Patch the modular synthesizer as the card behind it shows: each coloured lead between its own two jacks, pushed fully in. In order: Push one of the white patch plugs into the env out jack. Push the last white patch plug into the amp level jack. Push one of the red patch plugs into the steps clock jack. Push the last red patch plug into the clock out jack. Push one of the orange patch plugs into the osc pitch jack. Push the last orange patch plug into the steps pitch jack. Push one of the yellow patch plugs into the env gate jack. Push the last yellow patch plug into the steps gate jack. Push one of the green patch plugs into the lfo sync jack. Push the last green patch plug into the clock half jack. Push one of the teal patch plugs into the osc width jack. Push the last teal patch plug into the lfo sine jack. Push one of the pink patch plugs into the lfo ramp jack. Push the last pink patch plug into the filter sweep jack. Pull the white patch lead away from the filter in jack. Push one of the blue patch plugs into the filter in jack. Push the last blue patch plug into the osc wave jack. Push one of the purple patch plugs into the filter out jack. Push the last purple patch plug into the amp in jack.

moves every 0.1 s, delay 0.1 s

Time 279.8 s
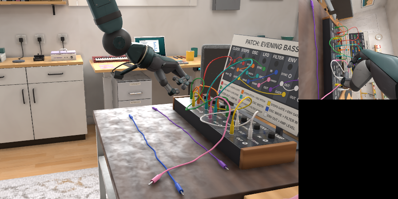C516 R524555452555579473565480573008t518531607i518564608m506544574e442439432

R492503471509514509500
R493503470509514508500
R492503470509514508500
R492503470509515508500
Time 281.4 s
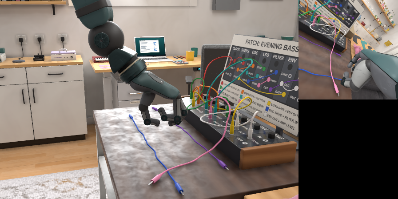C516 R509564405503600500599497487008t518531607i518564608m506544574e440435409

R491534473502509501500
R494531480501506500500
R495526485500504500500
R496518489
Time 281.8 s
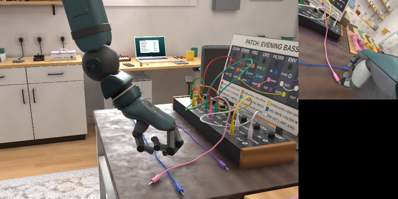C516 R505577394501600504596500473008t518531607i518564608m506544574e447443403

R497513493500501500500
R499508496500501500500
hold
R500502499
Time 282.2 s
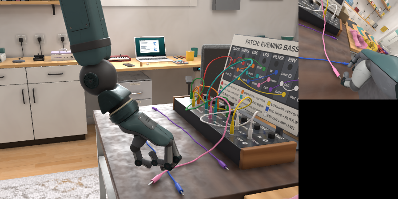C516 R504583391501600504595500470008t518531607i518564608m506544574e450447400

hold
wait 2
R501505504500499500500
R502510509500498500500
R503516513500497500500
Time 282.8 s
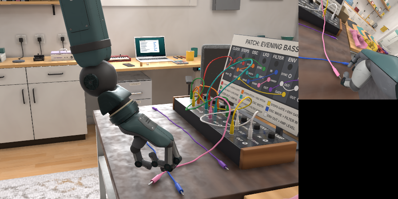C516 R504583391501600504596500471008t518531607i518564608m506544574e451448400

R503519515500496500500
R502520511
R502516506
R501511502
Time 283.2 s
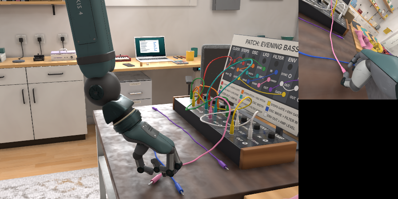C516 R505590396501600504597500475008t518531607i518564608m506544574e455454402

R500508501
hold
hold
R500502500t500505500i500495500
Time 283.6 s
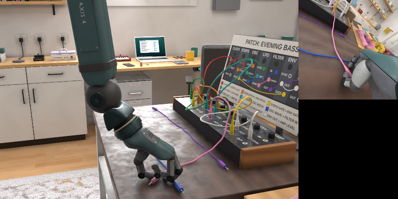C516 R506593397501600504597500475008t518531607i518564608m506544574e457457402

hold
hold
Ri501495500
Rt500500499i501497499
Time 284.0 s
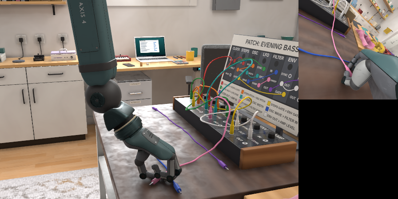C516 R506593397501600504597500475002t518535607i518560608m506544574e457457402

Rt501507495i502491495m500500498
Rt502515491i503485491m500500497
Rt502516490i503485490m500500497
Ri503486492m500500497
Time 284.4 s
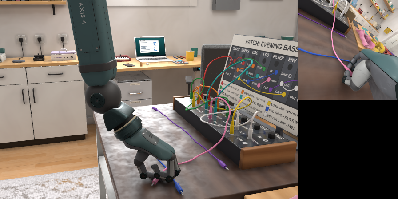C516 R506593397501600504597500475000t518536605i519556606m506544572e457457402

Rt502515492i503486492m500500497
Rm500500497
Rm500500497
hold
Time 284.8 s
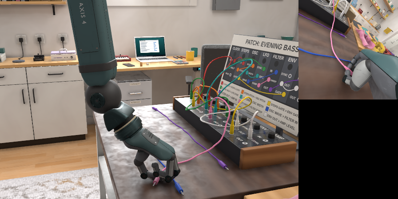C516 R506593397501600504597500475000t517537605i519556607m507544569e457457402

R500500500t502513492m500500497
R500494500500501499500t502512494i502488493m500500497
R500486500501502498500t502511494i502489493m500500497
R500476503502503497500t502510495i502489494m500501498
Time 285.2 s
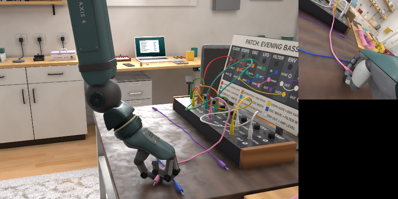C516 R506592397501600504597500475000t517537605i519556607m507544565e457456402

R500471506503504496500t503509495i500490494m500501498
R501468511504504494500
R502467517505504493500
R502467523507504492500t503509496
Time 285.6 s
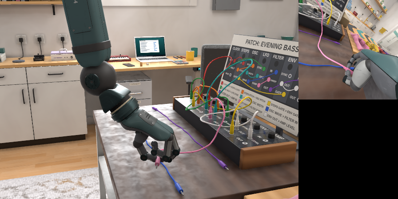C516 R506581399508599508595495470000t517537605i523555607m507545563e450447404

R501469528509505491500
R499474533511505490500t503508496
R497479537513505488500
R496486538514504488500t504508496
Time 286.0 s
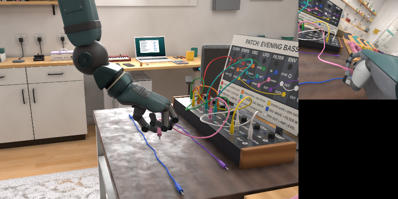C516 R507567410521596519592487462000t516537605i524555607m507545563e443438410

R495491538515504489500
R496494537515503489500
R499496537516502489500
R507496535516502490500
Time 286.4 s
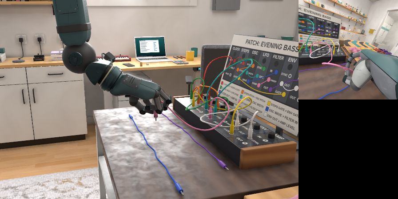C516 R505561426538585536587481454000t517537605i524555607m507545563e444438417

R515495534517502491500
R525494532517502492500
R533493530517502492500t505508496
R540492526516502492500
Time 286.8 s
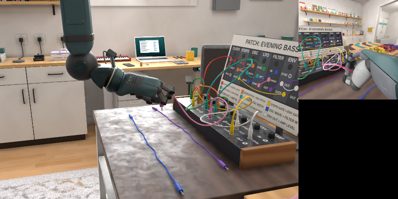C516 R510559439548571552583482447000t517537605i524555607m507545563e449444424

R544491523515502493500
R548491520514502494500
R549492517513502495500
R550494516513502495500
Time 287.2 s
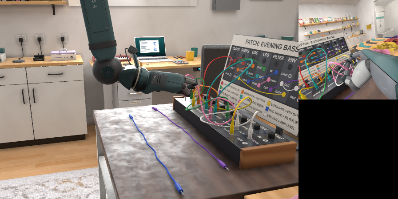C516 R529553451557550565580487441000t518537605i524555607m507545563e453450428

R550496515513502495500
R550502515513502495500
R547509513514502495500
R535525509513502495500
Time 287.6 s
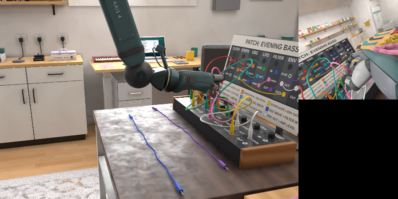C516 R550551459561533572577494437000t519537605i524555607m507545563e459460431

R521539504510502496500
R510541500507501498500
R504534498
R501523498t500510495i496492495
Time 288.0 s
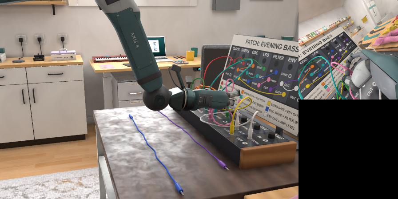C516 R561563463564518575576500435000t519537605i524555607m507545563e466479433

R499516498500500500500
R500509499
R500506499
hold
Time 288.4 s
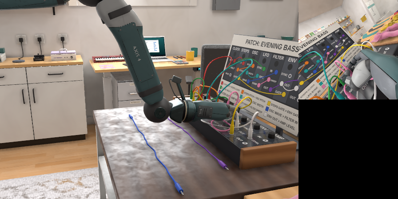C516 R561569462564517575576500435000t518537605i519556607m507545563e467485434

hold
hold
R499495499
R499487499
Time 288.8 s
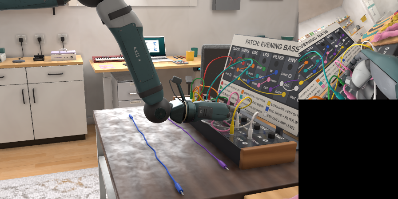C516 R561569462564518575576500435000t518537605i519556607m507545563e467486434

R500478499
R501471499
R502467500
R502467501
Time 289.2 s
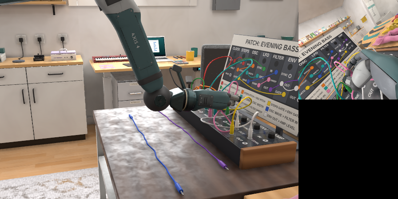C516 R561559462564518575576500435000t517537605i519556607m507545562e466478433

R503467502
R505466503
R506465504
R507465504
